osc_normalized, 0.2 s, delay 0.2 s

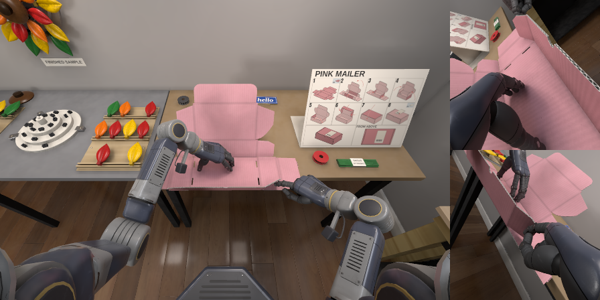R 383 -224 823, 22 19 -96, 73 62 29, 0, tips 33 78 94, 29 108 122, 5 40 64, -9 38 59, -22 38 54. L 498 37 815, 8 -2 -100, -3 100 -2, 96, tips 15 12 123, 21 -106 124, 4 -107 125, -13 -106 122, -28 -104 102. Base. Head 0 52. Camera 106 0 1432, 61 0 -79, 0 -100 0

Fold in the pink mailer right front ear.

[0.093, 0.036, 0.036, -0.068, 0.048, 0.196, 1.00, 0.000, 0.000, 0.000, 0.001, 0.007, 0.001, 0.000, 0.000, 0.000, 0.000, 0.000, 0.000, 0.000, 0.000, 0.000, 0.000, 0.000, 0.000, 0.000, 0.000, 0.000, -0.99, 0.000, 0.000, 0.000, 0.000, 0.000, 0.000, 0.000, 0.000, 0.000, 0.000, 0.000, 0.000, 0.000, 0.000, 0.000, 0.000, 0.000, 0.000, 0.000, 0.000]
